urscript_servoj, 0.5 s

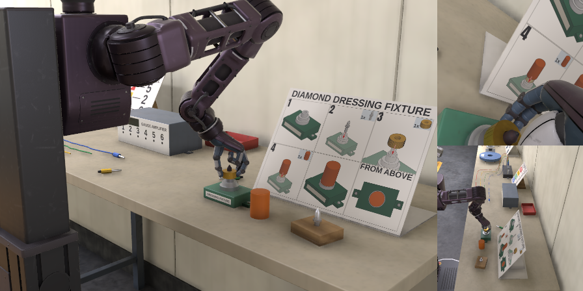R joints 106 7 -143 124 -127 72 -23, 415 -64 923, -1 -1 -100, 88 -48 0, 29, tips 14 18 104, 20 60 105, 5 59 105, -8 36 47, -18 35 43. Torso joints 734. Base. Camera -509 -935 1322, 69 68 -25, 70 -71 0
servoj([1.8518, 0.1224, -2.4905, 2.1572, -2.2166, 1.2646, -0.3971])
rq_move(163)
set_thumb([0.014, 0.018, 0.104])
set_index([0.020, 0.060, 0.105])
set_middle([0.005, 0.059, 0.105])
set_ring([-0.008, 0.036, 0.047])
set_little([-0.018, 0.035, 0.043])
set_torso([0.734])
set_base([0.000, 0.000, 0.0000])

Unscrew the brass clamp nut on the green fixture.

servoj([1.8075, 0.5867, -2.4911, 2.2067, -2.8486, 0.7015, -1.4003])
rq_move(210)
set_thumb([0.013, 0.037, 0.099])
set_index([0.019, 0.053, 0.103])
set_middle([0.005, 0.053, 0.103])
set_ring([-0.009, 0.035, 0.047])
set_base([0.000, 0.000, 0.0003])
